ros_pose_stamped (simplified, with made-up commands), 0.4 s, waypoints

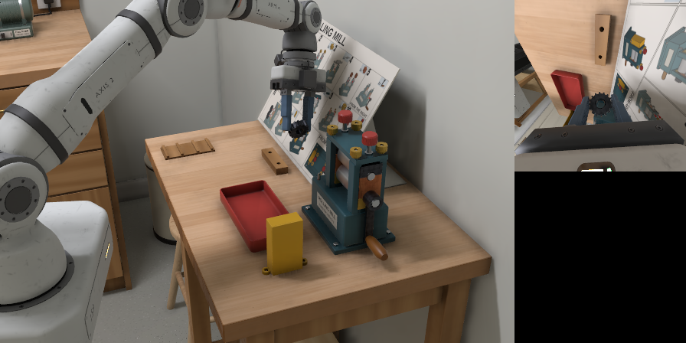R 535 416 970, -9 -45 -89, 88 38 -28, 39. Base. Camera 396 -794 1551, 4 87 -49, 100 -6 -3
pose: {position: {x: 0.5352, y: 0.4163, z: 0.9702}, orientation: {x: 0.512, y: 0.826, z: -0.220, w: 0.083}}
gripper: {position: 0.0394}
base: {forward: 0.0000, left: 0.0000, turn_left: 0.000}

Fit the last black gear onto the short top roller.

pose: {position: {x: 0.5795, y: 0.3180, z: 1.0027}, orientation: {x: 0.524, y: 0.754, z: -0.306, w: 0.253}}
gripper: {position: 0.0000}
base: {forward: 0.0002, left: 0.0000, turn_left: 0.000}
